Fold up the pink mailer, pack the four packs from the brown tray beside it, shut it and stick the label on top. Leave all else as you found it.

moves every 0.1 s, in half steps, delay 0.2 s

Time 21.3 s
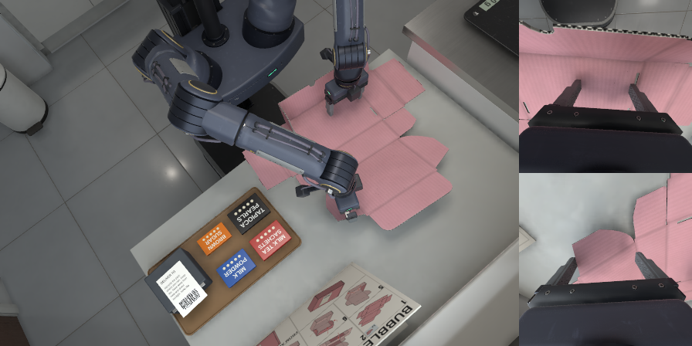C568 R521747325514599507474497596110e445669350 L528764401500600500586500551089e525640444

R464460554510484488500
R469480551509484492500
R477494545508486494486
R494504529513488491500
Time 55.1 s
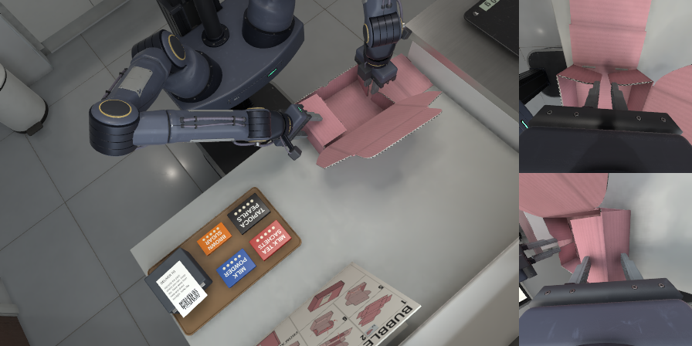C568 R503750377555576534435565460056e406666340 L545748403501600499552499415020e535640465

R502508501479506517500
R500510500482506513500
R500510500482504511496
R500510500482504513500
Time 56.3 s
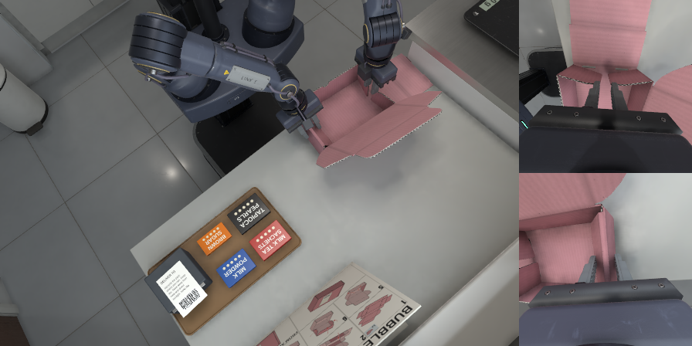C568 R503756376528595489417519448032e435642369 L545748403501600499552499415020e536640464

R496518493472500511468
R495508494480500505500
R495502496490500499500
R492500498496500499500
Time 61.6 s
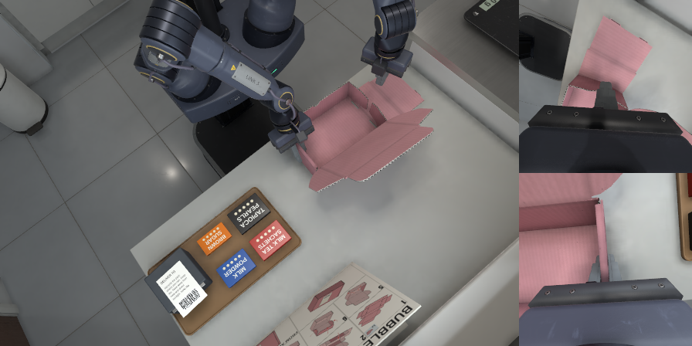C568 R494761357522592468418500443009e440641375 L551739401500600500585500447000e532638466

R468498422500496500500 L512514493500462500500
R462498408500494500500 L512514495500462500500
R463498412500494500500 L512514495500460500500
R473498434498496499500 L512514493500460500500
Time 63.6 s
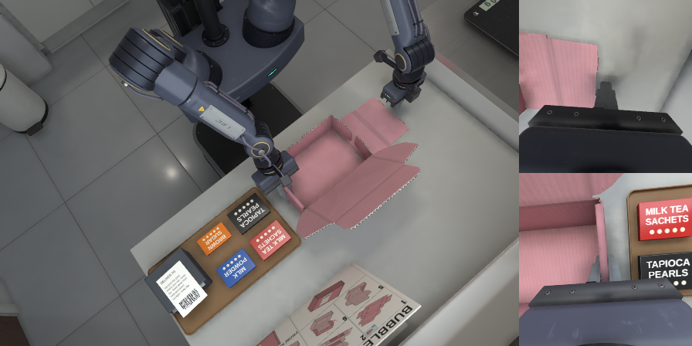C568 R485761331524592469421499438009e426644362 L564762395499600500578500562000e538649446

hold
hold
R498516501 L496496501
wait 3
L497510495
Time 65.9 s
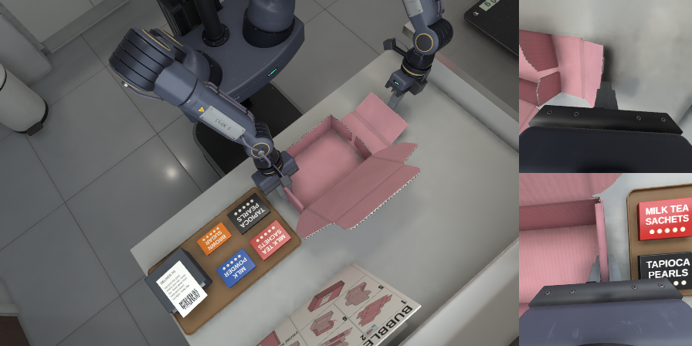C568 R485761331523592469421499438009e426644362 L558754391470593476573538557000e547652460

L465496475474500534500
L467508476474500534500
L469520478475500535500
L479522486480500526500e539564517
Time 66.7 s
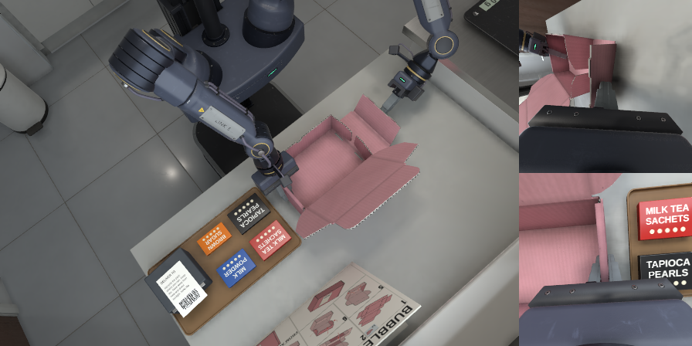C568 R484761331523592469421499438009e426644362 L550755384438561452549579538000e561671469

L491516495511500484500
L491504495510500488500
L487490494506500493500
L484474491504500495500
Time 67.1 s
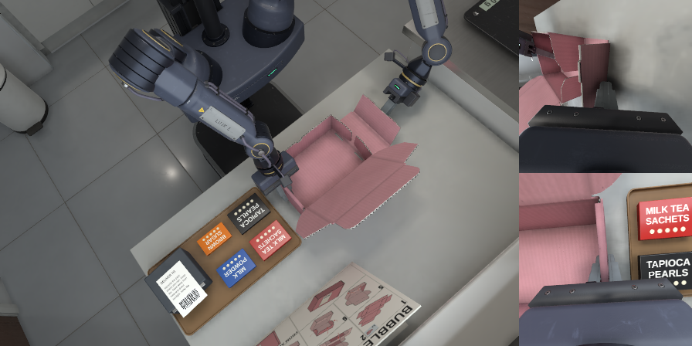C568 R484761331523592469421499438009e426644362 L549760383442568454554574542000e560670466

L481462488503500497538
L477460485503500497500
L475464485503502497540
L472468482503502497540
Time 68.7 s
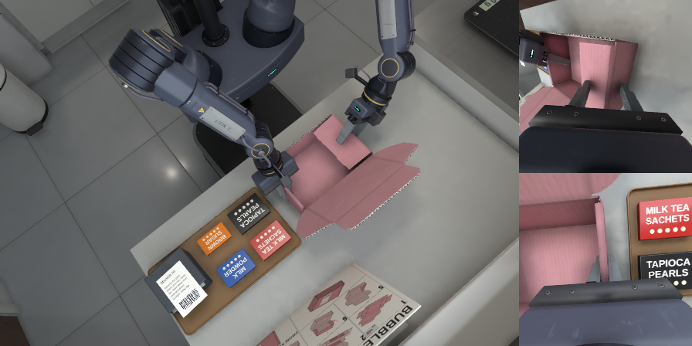C568 R484761331523592469421499438009e426644362 L525749365455580461563559550056e545654450

L500510500505494476500
L499510498505496476497
L499512498504496478500
L499514498504496480500
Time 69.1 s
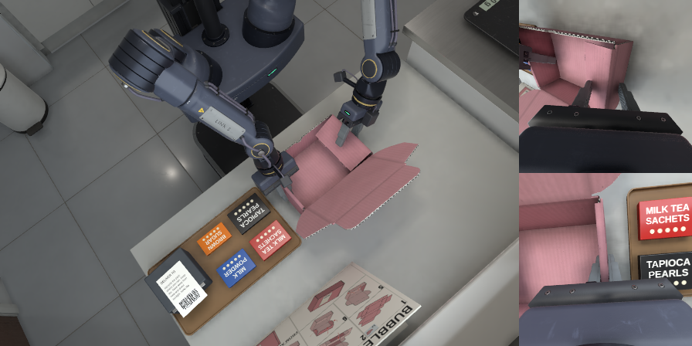C568 R484761331523592469421499438009e426644362 L525751365471588463570546555048e537648446

L499516498502496478493
L501520498504494470500
L499524498504494466490
L502524499502496463500
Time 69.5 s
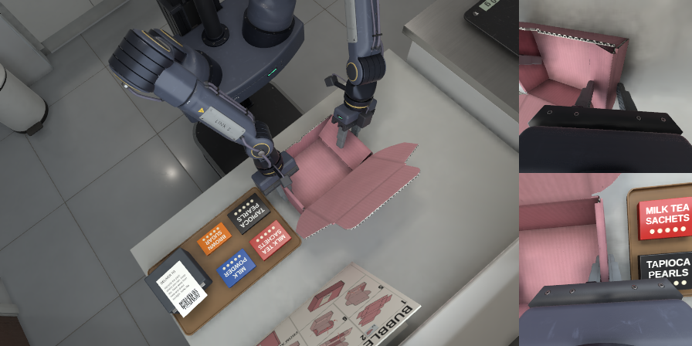C568 R484761331523592469421499438009e426644362 L526753365487593466575532558041e528643441

L501524496500498465493
L503524497499498466500
L503522497498498470490
L504518499496500478490
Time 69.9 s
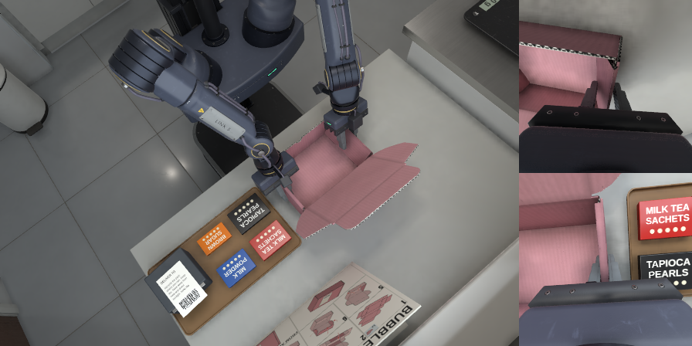C568 R484761331523592470421499438009e426644361 L527757365512594468578511561028e509640431

L501512496493500490490
L502508499494500498490
L504506501498500501490
L505502504
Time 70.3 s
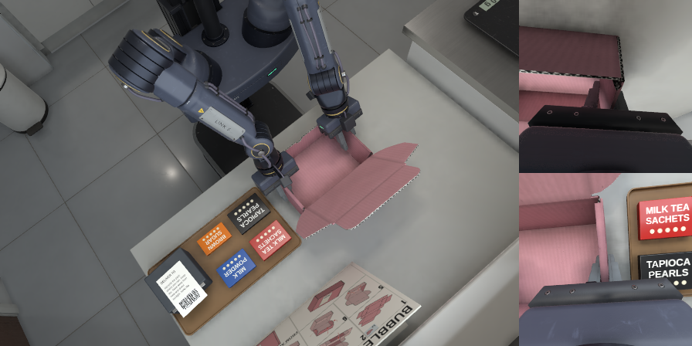C568 R484761331523592470421499438009e427644361 L528759365528590465579499562021e492641424

L504500501500500500491
L504498501500500500492
L502498501500500500493
L502498501500500500494
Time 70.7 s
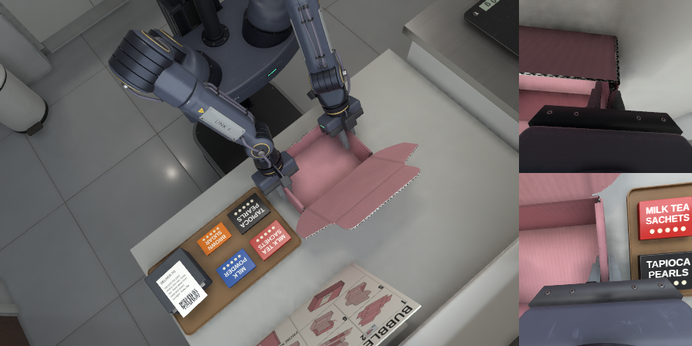C568 R484761331523592470421499438009e426644362 L529759366528589465579500562013e492641424

L500498500500500500494
hold
L500498500
hold
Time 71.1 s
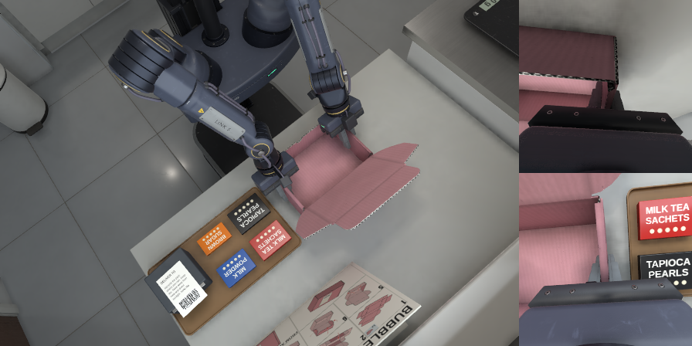C568 R484761331523592470421499439009e426644362 L529759366527590465579500562011e493641424

hold
hold
hold
hold
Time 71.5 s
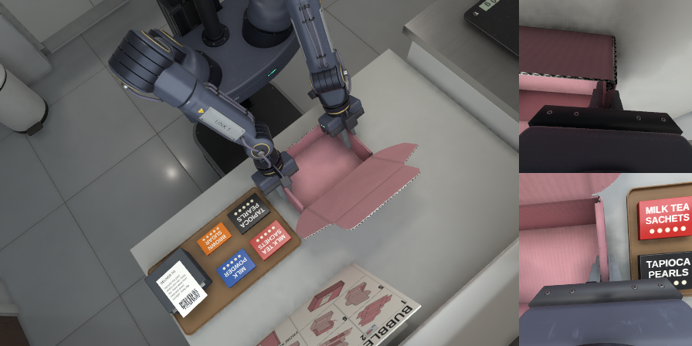C568 R484761331523592470421499439009e426644362 L530759366528590465579500561009e493641424

hold
hold
hold
L499504498
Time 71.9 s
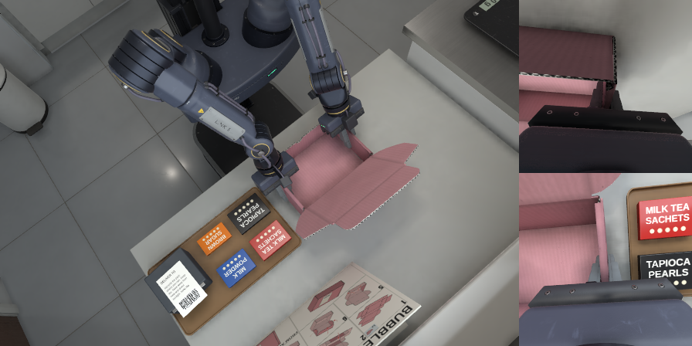C568 R484761331523593470421499439009e426644362 L530759366528590465579500561009e493641424

L499510498
L499516498
L499524498
L499532498
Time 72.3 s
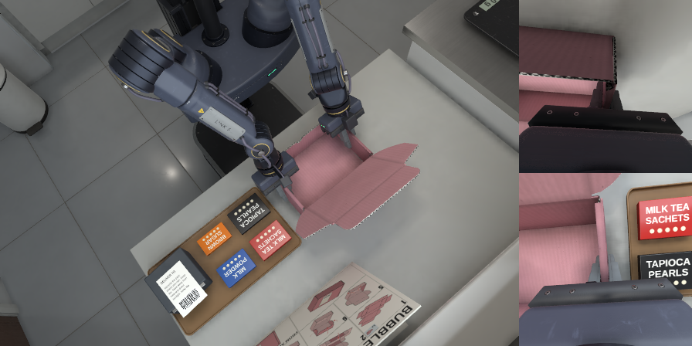C568 R484761331523593470421499439009e426644361 L530759366528590465579500561009e493641424

L498538499500500500507
L498538499
L498540499
L496540499
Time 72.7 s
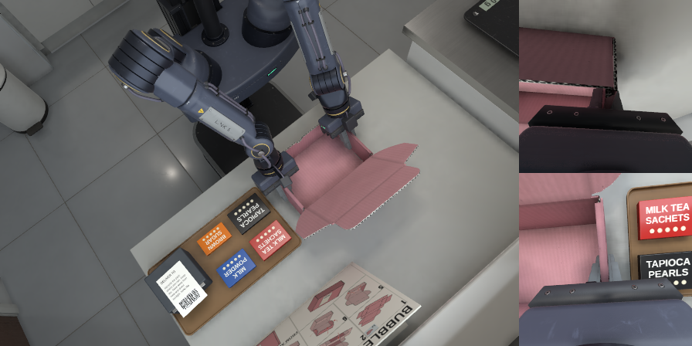C568 R484761331523593470421499439009e427644361 L530761366528589464579500561009e492642422

L498536499
L499532498
L499530498496500499510
L499520498496500499508
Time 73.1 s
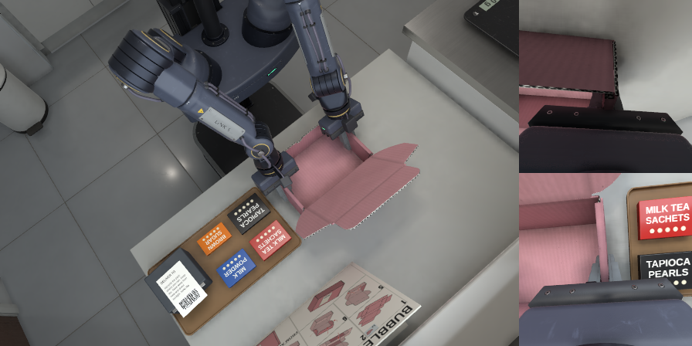C568 R484761331523593470421499439009e427644361 L530762366527590466579499561010e494643422

L501510498
L501504496
L501500496
L501500498
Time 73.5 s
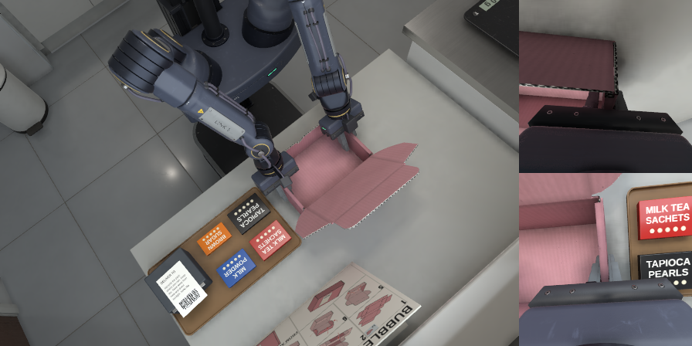C568 R484761331523593470421499439009e426644361 L529762366525591467579501561020e496642423

hold
hold
hold
hold
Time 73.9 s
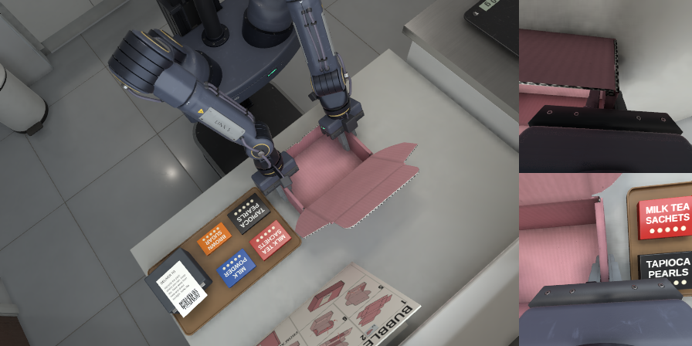C568 R484761331523593470421499439009e426644361 L529761366526590465579500561018e494642423

L500496500499500498510
L500482500
L499446502
L499412504501498504500
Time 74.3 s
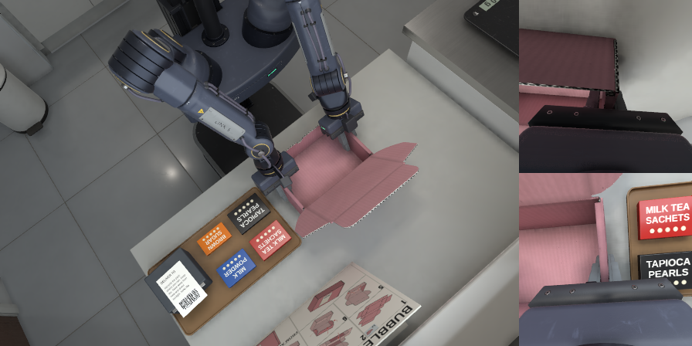C568 R484761331523593470421499439009e426644361 L530761366527590465579500561018e494642423

L504400507505488520500
L510408509510476536500
L513426512517468551500
L512442510519466557500
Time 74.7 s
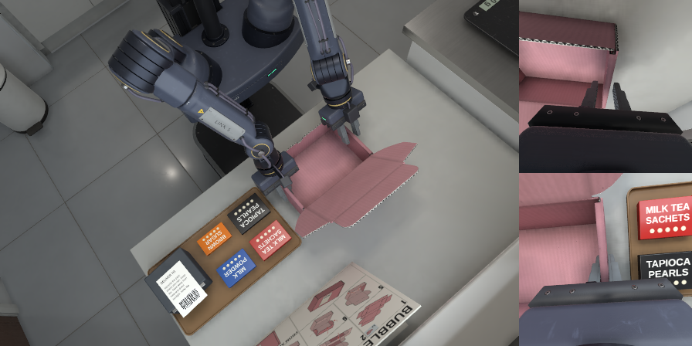C568 R484761331523593470421499439009e426644361 L529746366524591466577503563028e498634435

L512454510518466561500
L512460508518464561500
L510464507520464562500
L510464507520464562500
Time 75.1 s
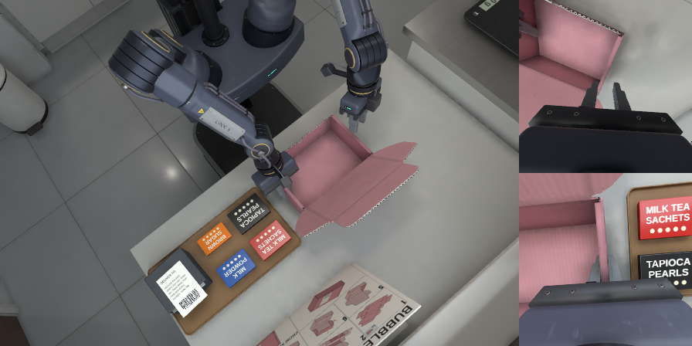C568 R484761331523593470421499438009e426644361 L532733368494598480556520581028e513634443

L511464505518464561500
L512464503516464561500
L513464504518462561500
L515462504518462561500
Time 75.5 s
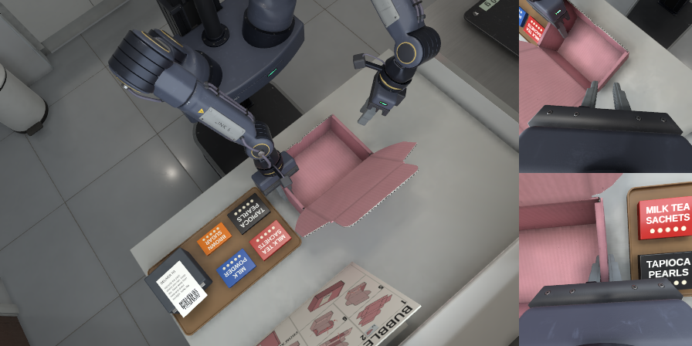C568 R484761331523593470421499438009e426644361 L534726369458590486523525594028e524641440

L515460500518464559500
L518460497518464559500
L519462491518464561500
L521466485518464561512
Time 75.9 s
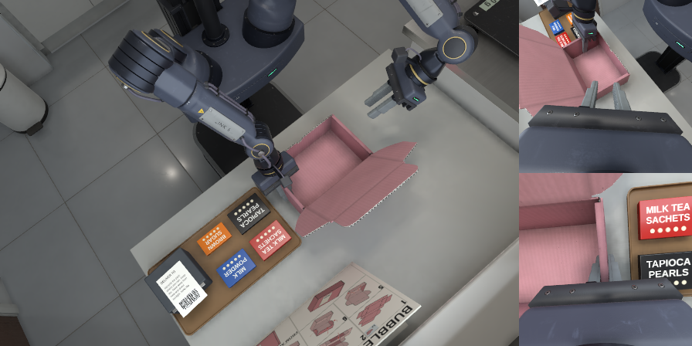C568 R484761331523593470421499438009e426644361 L538718369428567481488516598028e534650439

L526468476518464561500
L531470465520462562500
L536478442518464559500
L542488420518464559500
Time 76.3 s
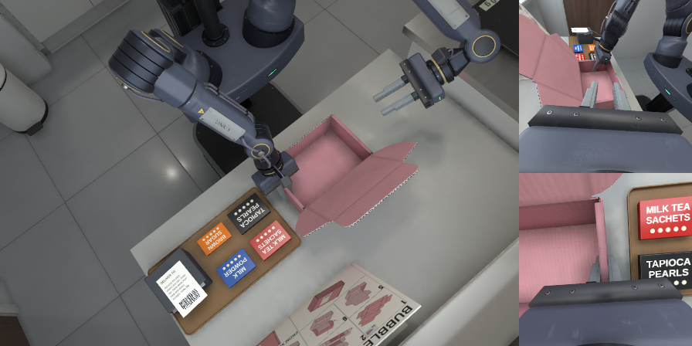C568 R484761331523593470421499438009e426644361 L542710366413536467462492592031e544659439

L545498403516466554500
L547502395516466553500
L548504391516466553500
L543506394515468548500
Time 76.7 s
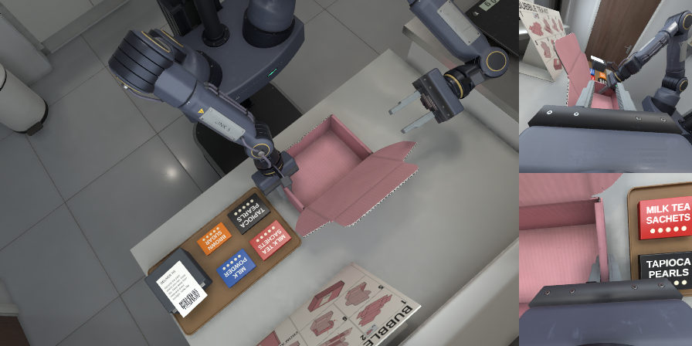C568 R484761331523593470421499438009e426644361 L551707352415506448450463578040e550674434

L510502413510478532500
L473494434502490513480
L459490455
L468496472501498498460
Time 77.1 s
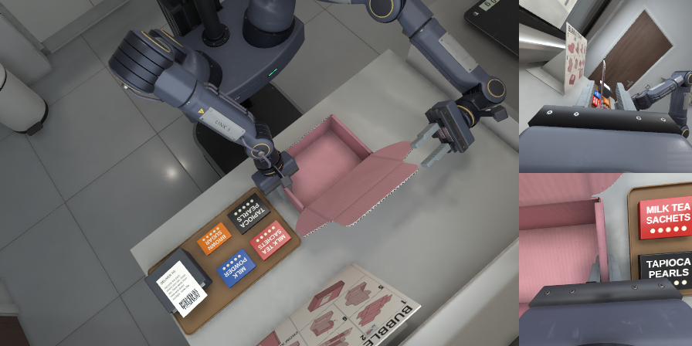C568 R484761331523593470421499438009e426644361 L559708332427487432452440564040e551690427

L485500487
hold
hold
hold
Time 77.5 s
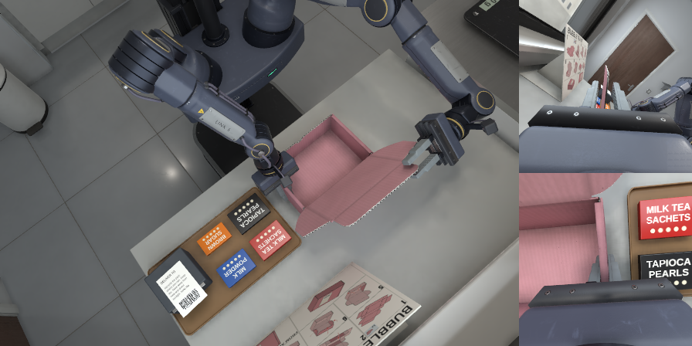C568 R484761331523593470421499438009e426644361 L553707325429486431451440563018e549689424

hold
L497498503497500497500
L493492509478500483500
L487488515456500466500
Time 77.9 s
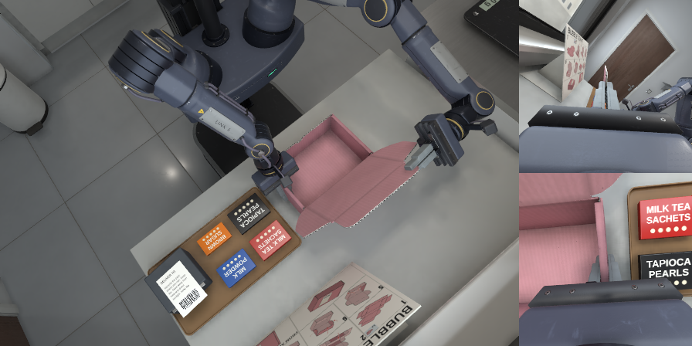C568 R484761331523593470421499438009e426644361 L552707325429486431451440563002e549689424

L484488520444500457500
L481490522439500453500
L483496522440500454500e497502497
L481500522440500454500
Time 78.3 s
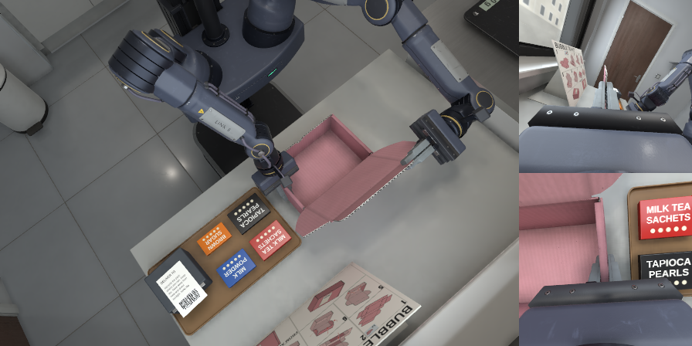C568 R484761331523593470421499438009e426644361 L550705328425483436441474576002e549689424

L481504522440500454500
L481508522439500453500
L483512522439500453500
L484514520440500454500
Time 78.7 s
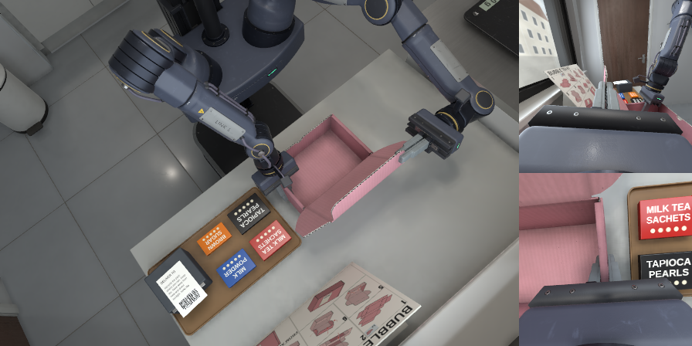C568 R484761331523593470421499438009e426644361 L547705332419483443441525577002e549688424

L484516518442500454500
L487518517444500457500
L490512512463500471500
hold
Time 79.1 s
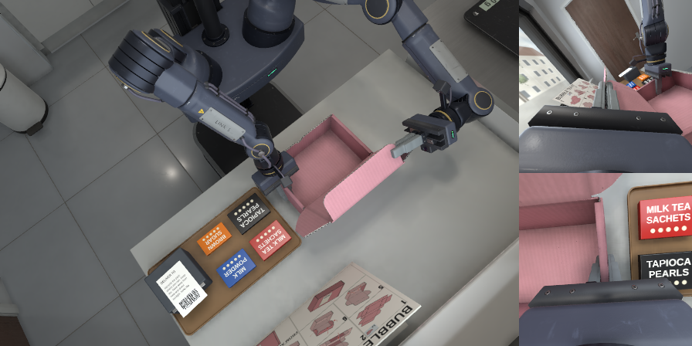C568 R484761331523593470421499438009e426644361 L544708336415488449457571556002e549688425

hold
L500500500498500499500
hold
hold
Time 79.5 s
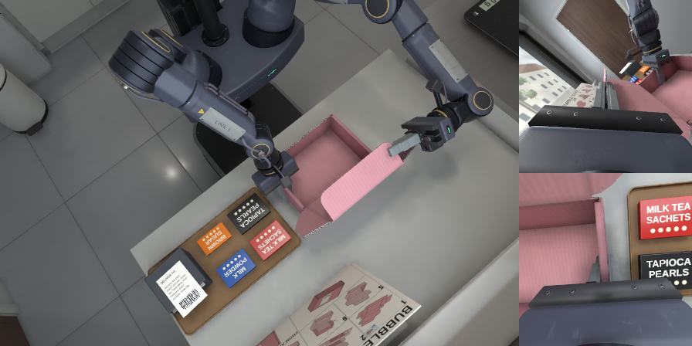C568 R484761331523593470421499438009e426644361 L543709337414490451463579548002e549688425

L494508507476500483500
L491518510454500464500
L491524510442500454500
L494524507446500457500
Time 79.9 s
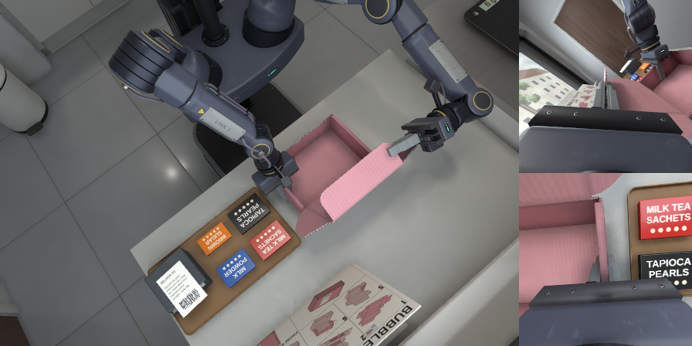C568 R484761331523593470421499438009e426644361 L543710337413491451470587539002e549688425

L497518503459500469500
L498510501478500483500
L498502501491500493500
L498498501500500500500e496500493
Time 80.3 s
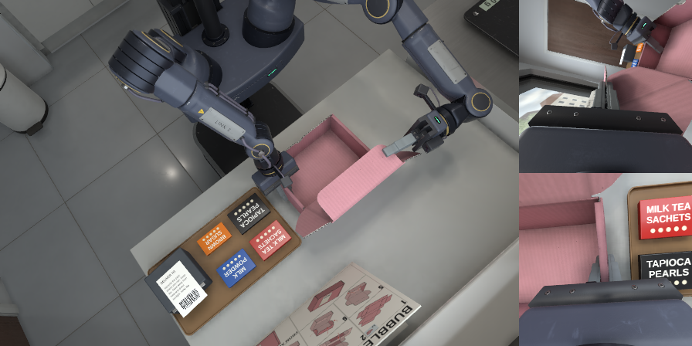C568 R484762331523593470421499438009e426644361 L542714338412498453493599509002e550688425

L500490500520500516500
L501480496541500533510
L504476495552500542507
R500510500497500497519 L507474491556500545520
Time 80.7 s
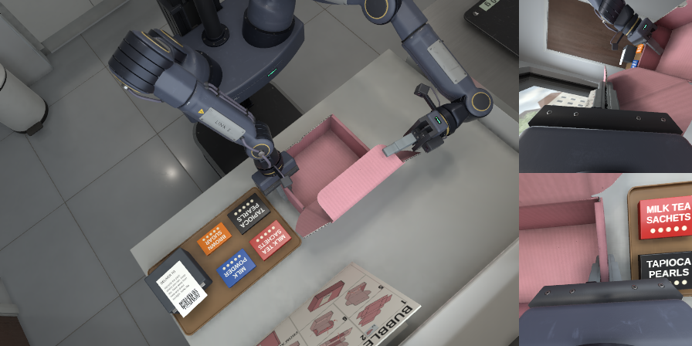C568 R484762331523593470421499438009e426644361 L542713338412497453487598517002e549688425

R499502498 L507476490558500546500
R497494495 L510478488556500545528
R497488495 L518482495552500542500
R499478498 L530488503547500539500
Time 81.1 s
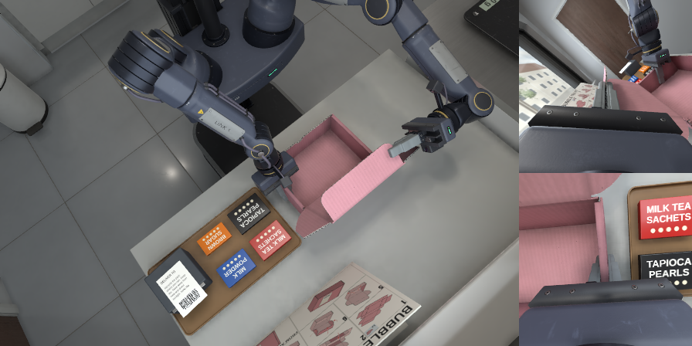C568 R484762331523593471421500438009e426644361 L544709336414489450460575552002e549688425

R499450502 L552498521537500529500
R499418502 L565504535524500517535
R497398503498502499500 L550504537500498485500
R495404503500506500540 L521498527477500456500
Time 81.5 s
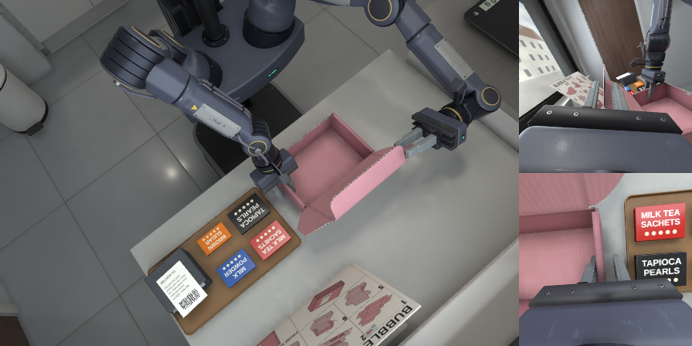C568 R484754330524592469421499438028e423642363 L552707338417485446445544571030e551691426

R480440496509528498540 L505494520465500440500
R465478486515552498540 L503498520464502436500
R456500481520568497531 L505498520464504436500
R454502480520572497500 L505498518464508436500e485454502
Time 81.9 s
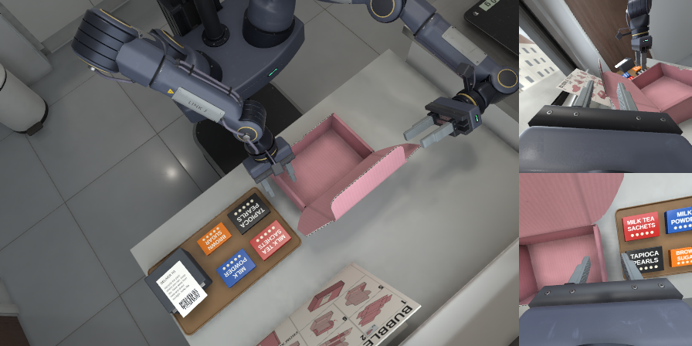C568 R482739330520593469414502449063e411636368 L557707343416501446461568563044e552690428

R453504482520570497500 L504500516466512438500
R454504485520570497500 L502500513466516436500
R454504485520572497500 L503502511466520436500
R454502485520572497500 L503502511468522437500
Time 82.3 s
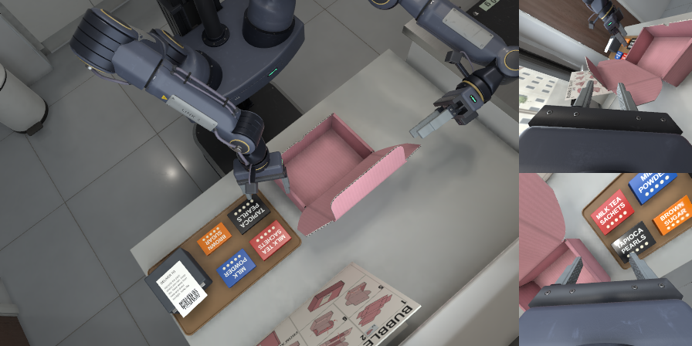C568 R472739326508597476400508497087e411636368 L559707346418526448501590543044e550680429

R455504483520572497500 L501504511468526439500
R457506483520570497500 L502504509470530439500
R458512486520568497500 L502504509473534442500
R460520486520566497500 L504502509475538443500
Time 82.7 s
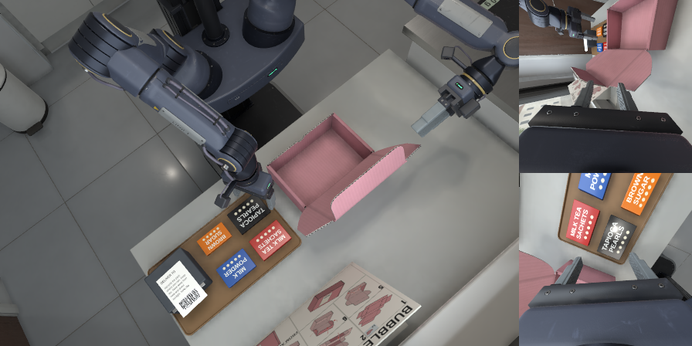C568 R464740323501599487412507547087e410637367 L559708348426548453546587518044e546672430

R472536490513546498500 L502504509477540443500
R485548496506524500500 L502504509479542444500
R494536500502510501500 L502504507482546447500
L502506507484550447500
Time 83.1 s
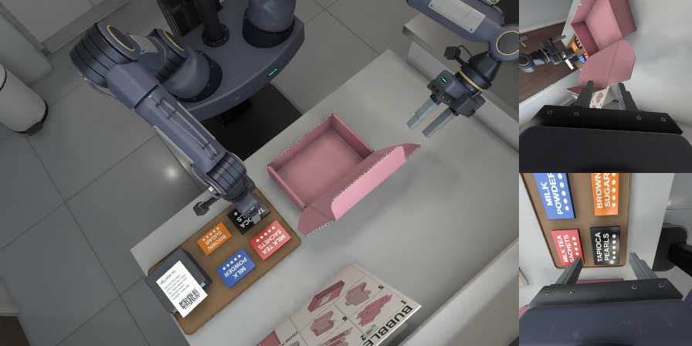C568 R457746320500600499437501577087e410639363 L560709349438568460577562487044e542666429

L501508502485552450500
L499506502489552451500
L498508499490554454500
L498508499492556454500
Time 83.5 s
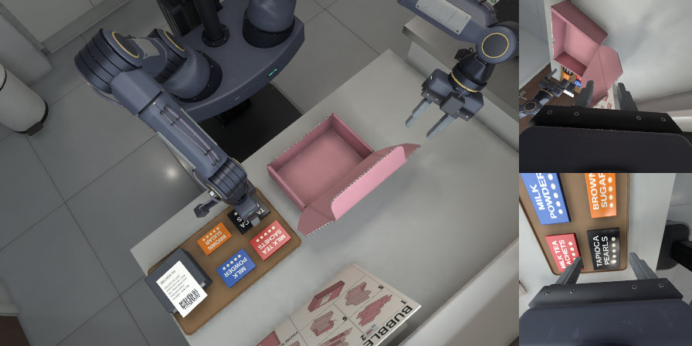C568 R457749320499600499439500579087e412641361 L561710350454584471583529453044e537662427

L501508498495548461500
L501506498496538470500e471490485
L500504500499520483500
L499500502
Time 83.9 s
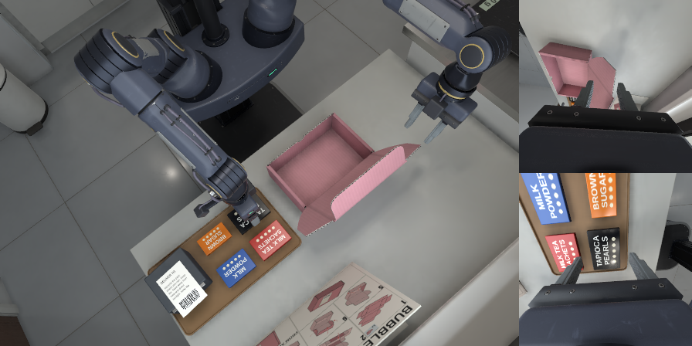C568 R457749320499600499439500579087e412641361 L561712349472594480566504425044e531659424

hold
hold
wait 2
L498500506498500499500
hold
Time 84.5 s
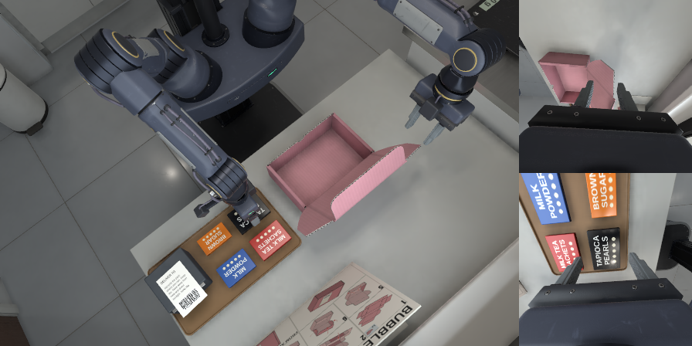C568 R457749320499600499439500579087e412641361 L561713349476595481561500421044e528657423

hold
hold
R501530502500498500500
R505560504
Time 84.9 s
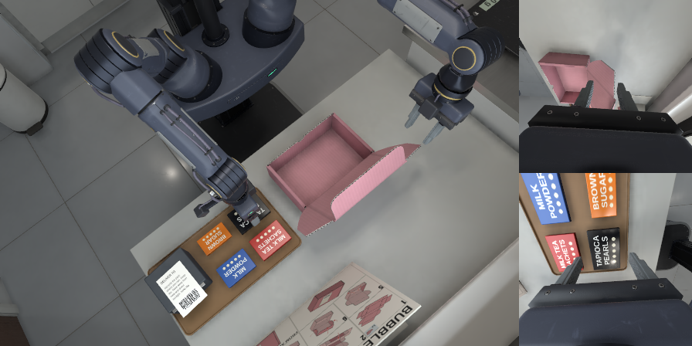C568 R457749320499600499439500579087e412641361 L561713349476595481561500421044e528656423

R503566503
R499550502500500500495
R498528501
R499510502
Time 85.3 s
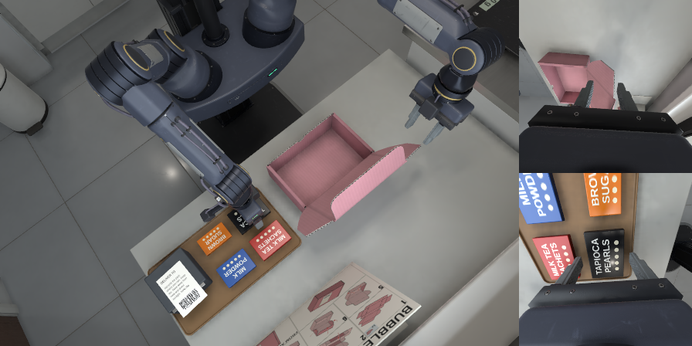C568 R458760320499600500438500578087e415645357 L561713349476595481561500421044e528656423

hold
R502500501499500498495
hold
R500500500498500499495
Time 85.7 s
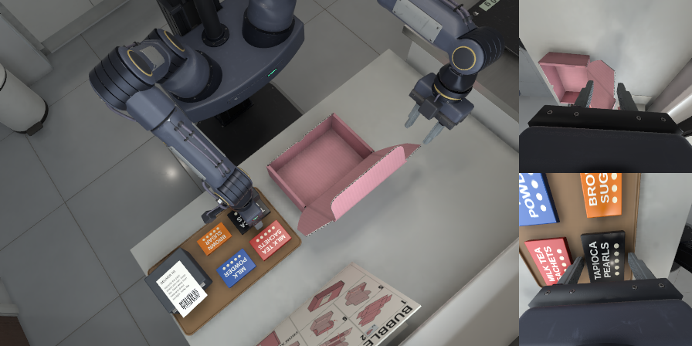C568 R457762320499600500438499579079e417647355 L561713349476595481561500421044e528656423

R499498502
R499498502500500500495
hold
R499498502500500500495
